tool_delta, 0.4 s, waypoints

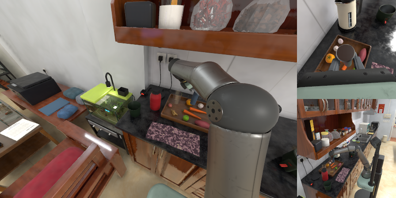R 298 352 496, 71 70 3, 5 0 -100, 35. Base. Head 26 40. Camera 589, 0 64 77, 100 0 0

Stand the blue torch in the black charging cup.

R425393423537501465465 B500500500
